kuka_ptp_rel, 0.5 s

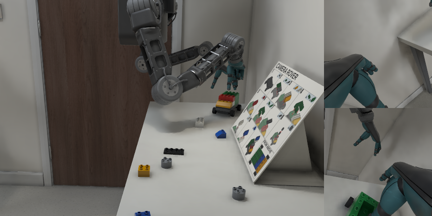R joints 17 20 -33 121 47 -88 -23, 400 -28 111, -1 -1 -100, 30 95 -1, 70, tips 15 -11 123, 16 104 124, 6 43 79, -10 40 66. L joints -27 11 -4 139 1 -74 11, 360 232 41, 1 0 -100, -100 0 -1, 96, tips 15 12 123, 21 -106 124, 4 -106 125, -13 -107 122. Torso joints 304. Base. Camera 359 -1556 449, -17 94 -29, 98 18 1

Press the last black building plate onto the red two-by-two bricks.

R: PTP_REL {A1 -3.57, A2 2.20, A3 3.20, A4 3.43, A5 -0.10, A6 0.09, A7 0.74}
R: GRIP(48.9)
R: SET_thumb({thumb_x 0.6, thumb_y 18.0, thumb_z -2.6})
R: SET_index({index_x -0.3, index_y -13.0, index_z 1.3})
R: SET_middle({middle_x 0.0, middle_y -0.1, middle_z -4.0})
L: PTP_REL {A1 -0.12, A2 -0.05, A3 -0.11, A4 0.08, A5 -0.12, A6 0.01, A7 0.05}
